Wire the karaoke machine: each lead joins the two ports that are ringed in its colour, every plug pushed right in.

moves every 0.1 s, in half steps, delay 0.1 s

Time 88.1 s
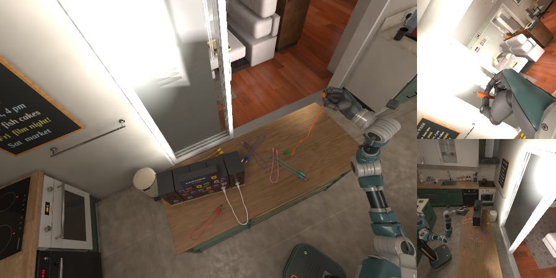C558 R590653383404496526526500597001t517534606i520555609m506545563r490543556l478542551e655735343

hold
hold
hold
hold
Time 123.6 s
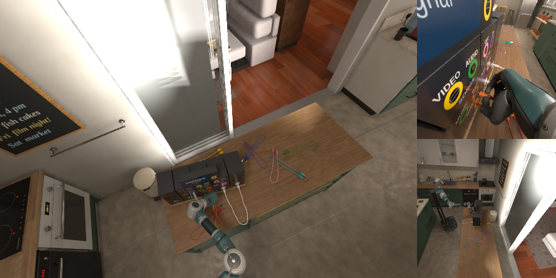C558 R460813341486586550596500528000t517535606i519556608m506545563r490543556l478542551e496762246

R494494501
R495496503
R494496505500500500500t505523484
R493496508
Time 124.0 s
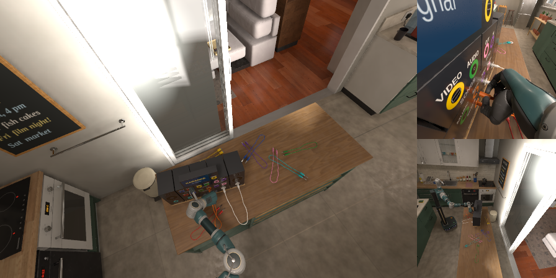C558 R460813341486586550596500528000t517535607i518556609m506545563r490543556l478542551e495762246

R493498508501502502500
R493500508
R493498508502502499500
R492498511502502499500
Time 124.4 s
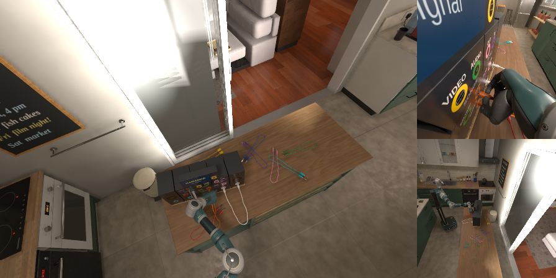C558 R460813342486586550596500526000t517535607i518556609m506545563r490543556l478542551e494764247

R491498513
R491498513
R490500512500500500500
hold
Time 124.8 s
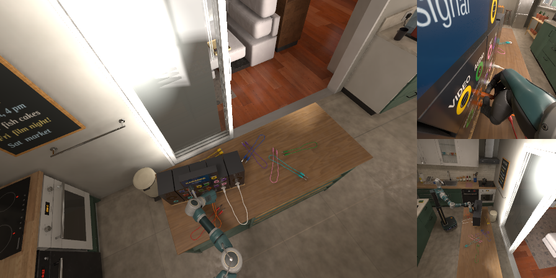C558 R460813344488586550597499525000t516536606i518556609m506545563r490543556l478542551e492765248

hold
R492498506501500502500
hold
hold
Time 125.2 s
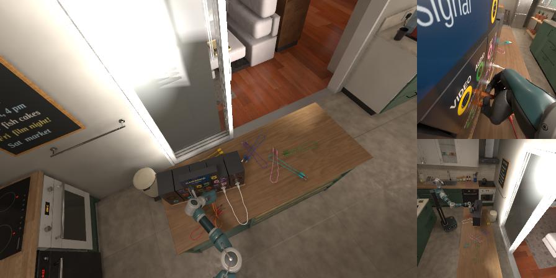C558 R459813344488586550597500524000t516536606i518556609m506545563r490543556l478542551e491766248

hold
R493498504t504514492i504484489
R493498499t501503499i501497499
Rt500499500i500501500
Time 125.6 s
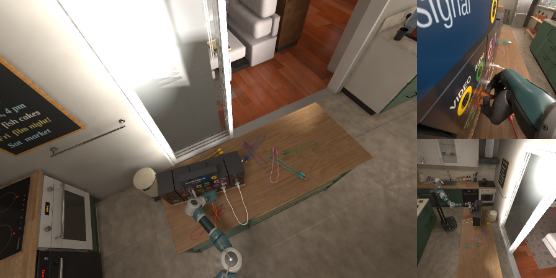C558 R459813344488585551597500524000t516536606i518556609m506545563r490543556l478542551e491766248

Rt500498500i500501500
Rt500497500i500501499
R497500495t500496500i500501499
R501498488t500495500i499506499m500499503r500498502l500499502
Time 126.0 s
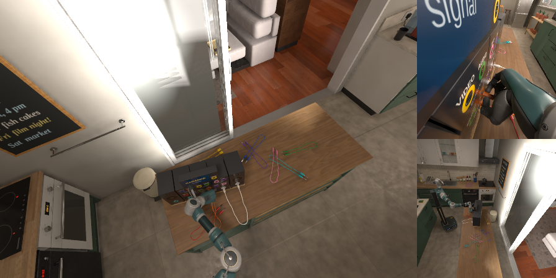C558 R458813344487585551597500524003t516534606i518560609m506545563r490543556l478542551e491765248

R503498483t501497500m500499507r500499504l500499503
R504498485m500499508r500497505l501498506
Rt501500501i500500499m500500506r500499506l500500504
Ri500499500m500500504l500500502
